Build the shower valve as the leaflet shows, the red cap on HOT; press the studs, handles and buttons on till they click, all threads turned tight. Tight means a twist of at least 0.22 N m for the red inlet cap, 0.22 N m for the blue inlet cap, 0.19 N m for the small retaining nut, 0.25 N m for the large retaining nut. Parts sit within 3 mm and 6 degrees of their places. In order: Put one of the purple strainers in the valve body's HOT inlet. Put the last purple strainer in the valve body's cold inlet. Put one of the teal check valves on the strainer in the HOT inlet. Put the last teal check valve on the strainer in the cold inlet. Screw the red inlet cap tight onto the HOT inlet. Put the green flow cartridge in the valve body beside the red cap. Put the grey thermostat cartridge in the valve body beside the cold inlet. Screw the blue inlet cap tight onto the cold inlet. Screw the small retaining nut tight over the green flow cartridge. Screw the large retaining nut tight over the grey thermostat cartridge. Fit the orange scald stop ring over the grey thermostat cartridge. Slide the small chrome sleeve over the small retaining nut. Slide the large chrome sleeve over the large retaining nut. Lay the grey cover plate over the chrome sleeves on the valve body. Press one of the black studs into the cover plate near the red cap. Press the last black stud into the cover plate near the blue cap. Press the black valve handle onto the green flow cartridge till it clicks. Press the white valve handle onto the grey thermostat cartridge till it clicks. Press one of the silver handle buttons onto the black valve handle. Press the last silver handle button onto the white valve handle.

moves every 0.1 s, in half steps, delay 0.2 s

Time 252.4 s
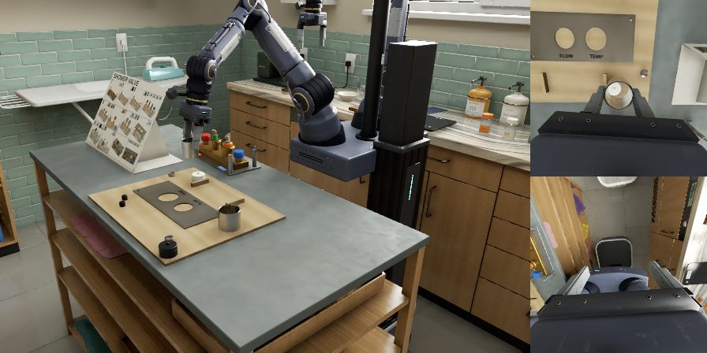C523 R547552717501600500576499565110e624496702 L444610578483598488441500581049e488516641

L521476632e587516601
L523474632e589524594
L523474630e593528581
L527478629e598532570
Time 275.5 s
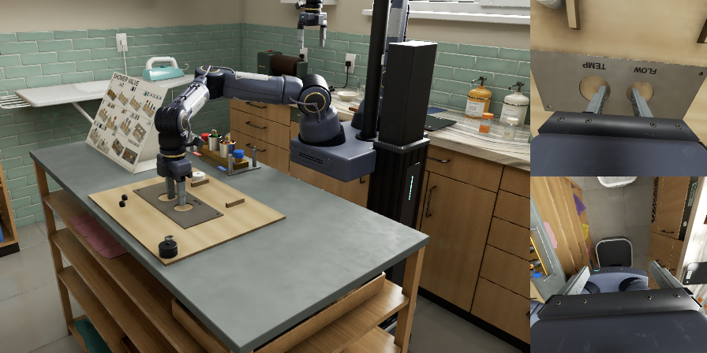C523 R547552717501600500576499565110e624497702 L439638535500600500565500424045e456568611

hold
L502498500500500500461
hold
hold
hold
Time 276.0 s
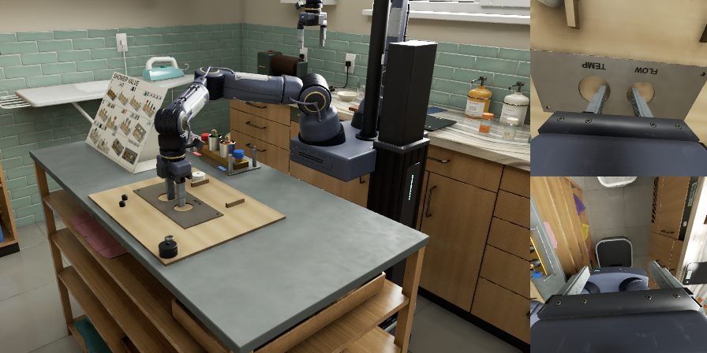C523 R547552717501600500576499565110e624496702 L439639535500600500565500424045e456569611

hold
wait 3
L504486501
L504474501
L502452502
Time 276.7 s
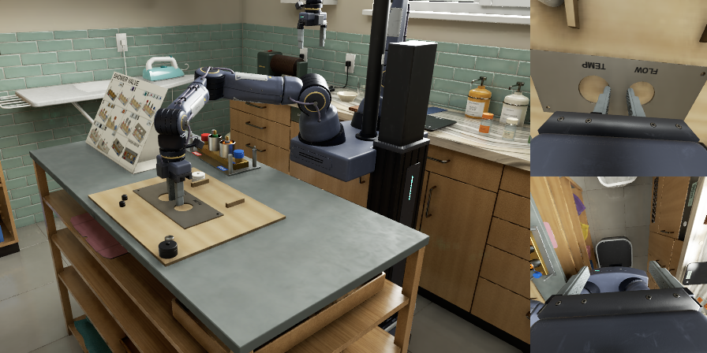C523 R547552717501600500576499565110e624496702 L439639535500600500565500424029e456569611

L503436506500504500500e503472508
L507434517500526500500
L509442531500548502500
L513452542500558502500
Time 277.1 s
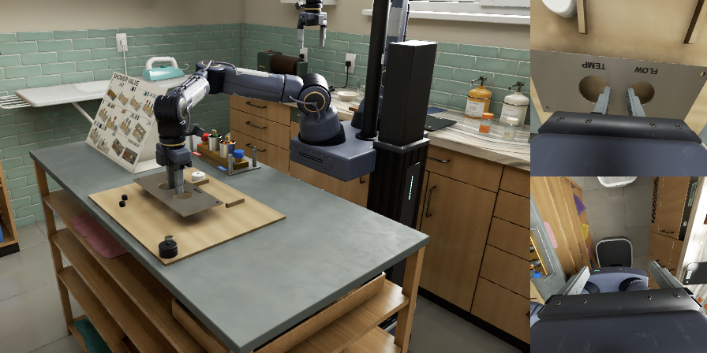C523 R547552717501600500576499565110e624496702 L439628536500600500562500421029e456564612

L517460552500560500500e511464551
L518472558500560500500e512472557
L519478560500562500500e514472558
L517484562500562500500e518470558
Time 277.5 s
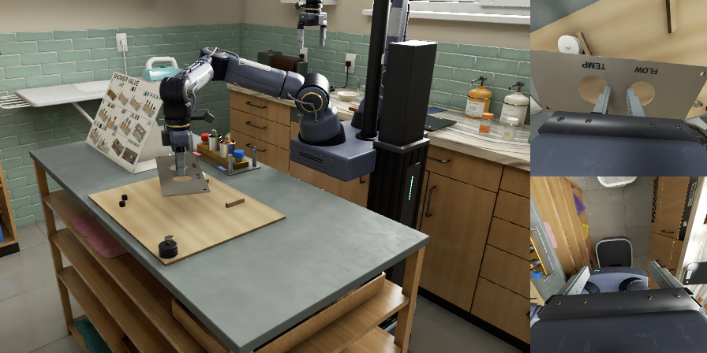C523 R547552717501600500576499565110e624496702 L441620546499600500522500403029e458555621

L519486562500562500500e520472557
L519488564500560500500
L519488564500562500500
L519490564500562498500
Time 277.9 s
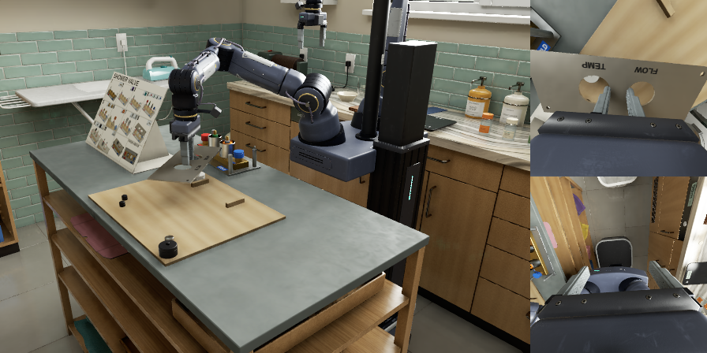C523 R547552717501600500576499565110e624496702 L445617560499600500475500403029e462549634

L519490562500560498500e531474551
L517488562502560500500e533476551
L517488564502562500500
L519488562500562500500
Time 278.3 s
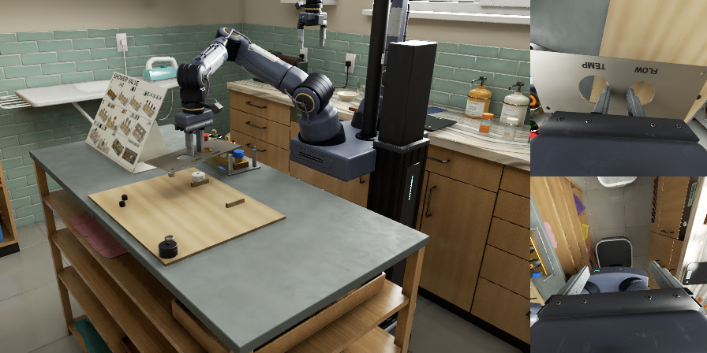C523 R547552717501600500576499565110e624496702 L448615574500600500434500425028e469542646

L519488562500562500500
L519488564500562500500e549474546
L519488564500560500500e550478544
L519490564500560500500e554476539
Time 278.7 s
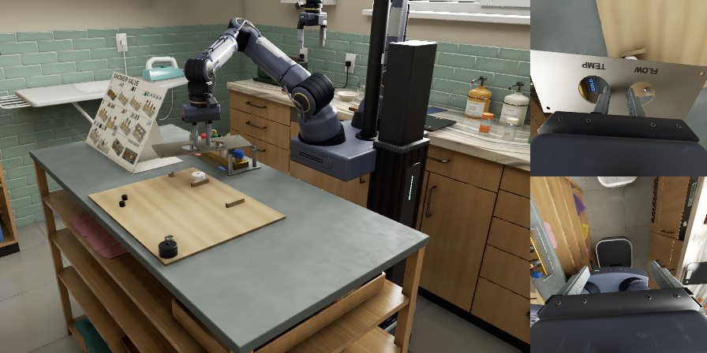C523 R547552717501600500576499565110e624496702 L452613587500600500407500464028e479535656

L519488562500560500500e555474535
L519488562500562500500e558474532
L517488564500562500500e560474528
L519490562502560500500e559478524
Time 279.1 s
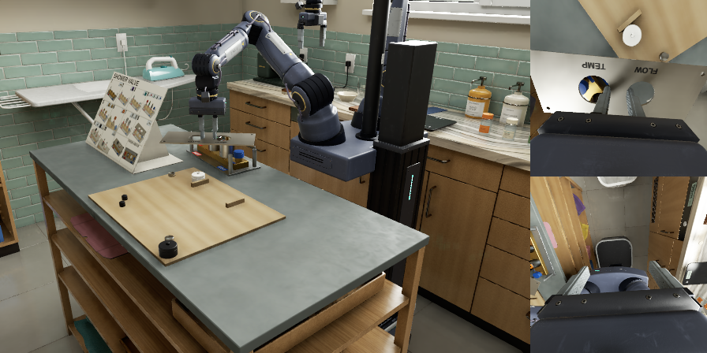C523 R547552717501600500576499565110e624496702 L455611601500600500400500510028e490530665

L517490562502560500500
L519490564500562500500
L519492562500558500500
L519498560500550500500
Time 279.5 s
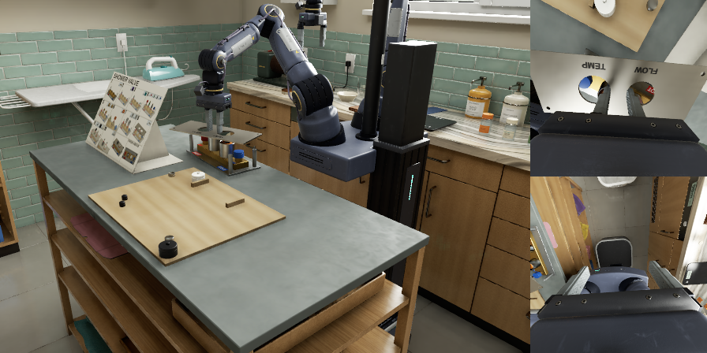C523 R547552717501600500576499565110e624496702 L459610615500600500416500554028e504525671

L516504556500540500500
L510512537500522500500e521504515
L505518515e502508510
L503512504e494506503
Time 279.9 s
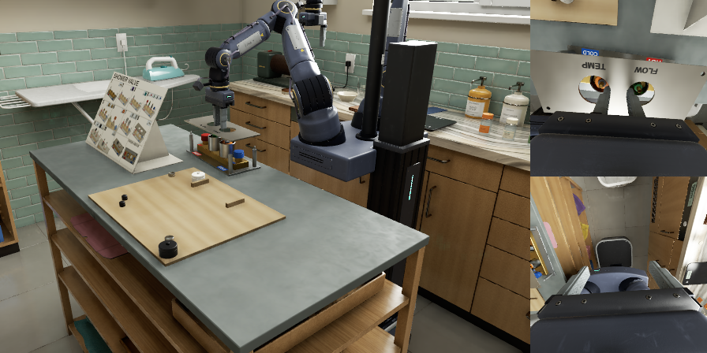C523 R547552717501600500576499565110e624496702 L462611628500600500440500580028e516521674

Le498502500
hold
hold
hold
hold
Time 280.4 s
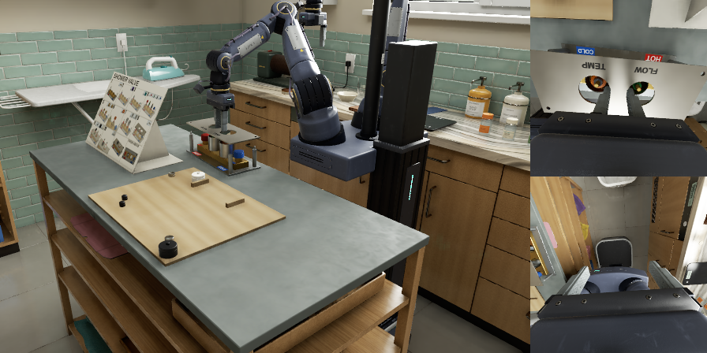C523 R547552717501600500576500565110e624496702 L462613629500600500440500580028e516522675

hold
hold
L502496498500502500500
hold
L500498498
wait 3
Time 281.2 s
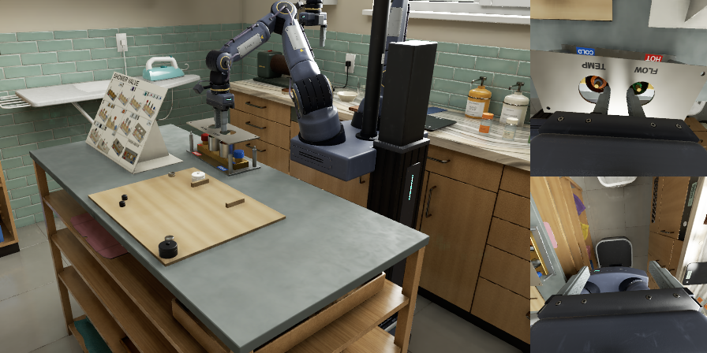C523 R547552717501600500576500565110e624496702 L462613629501600500441500581028e516522675

L502498498
L502504498500500502500
L502508498
L502508498
L502506498
L502508498
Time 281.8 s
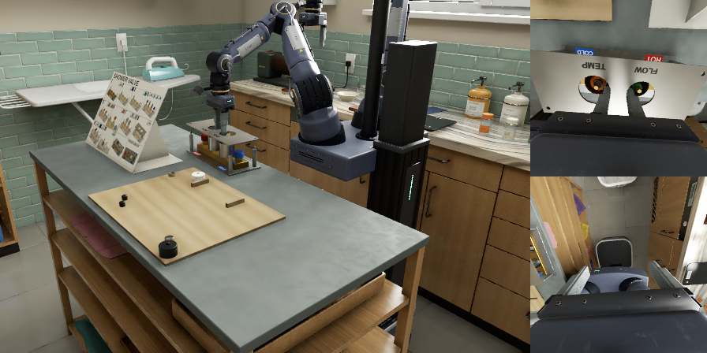C523 R547552717501600500576500565110e624496702 L462615628500600500441500581028e515522675

L502508498
L502508500
L502506500
L502508500
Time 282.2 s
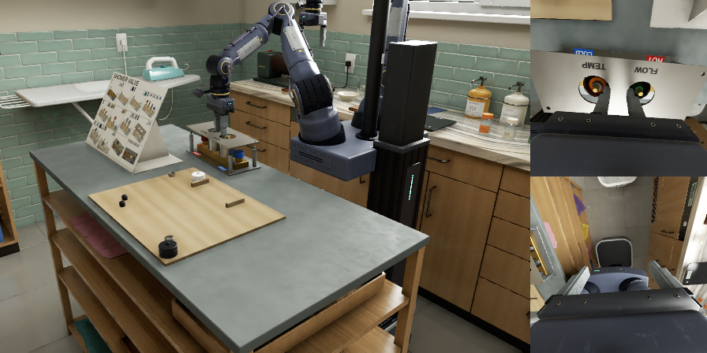C523 R547552717500600500576500565110e624496702 L462617628500600500441500581028e514522675

L502508500
L502506498
L502506498
L502508500
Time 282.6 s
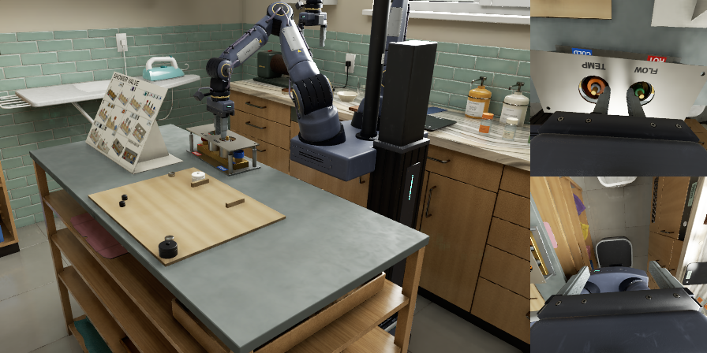C523 R547552717501600500576500565110e624496702 L462619628500600500441500581028e513523675

L502506500
hold
hold
L502498498
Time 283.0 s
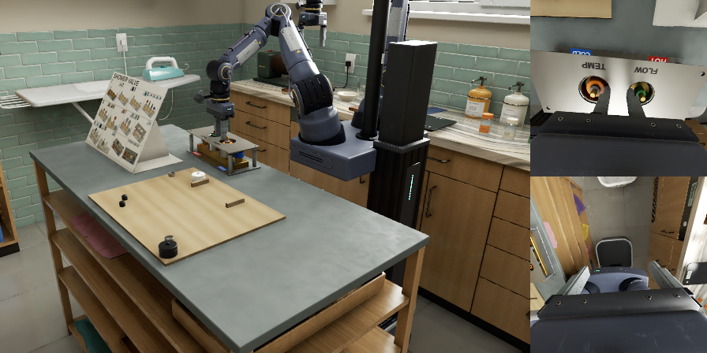C523 R547552717500600500576500565110e624496702 L462621628500600500441500581028e512524675

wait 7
L502496500500500500510
L502498500500500500508
hold
hold
hold
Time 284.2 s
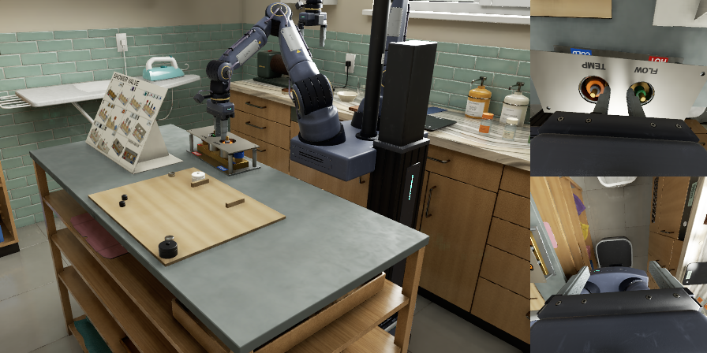C523 R547552717501600500576500565110e624496702 L462621628500600500441500581028e512523675

hold
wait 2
L496492490
L486486480
L464488458498504502500
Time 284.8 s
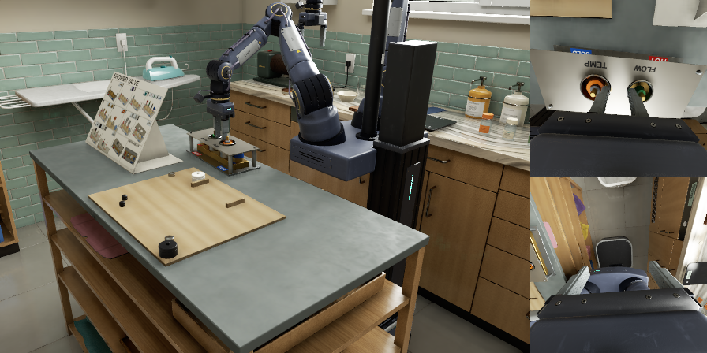C523 R547552717500600500576500565110e624496702 L462621628500600500441500581036e512523675

L444496433498506502500e430506461
L432500412498508502500e411510446
L426502399498508502500e405514435
L429502397499508504500e413516430
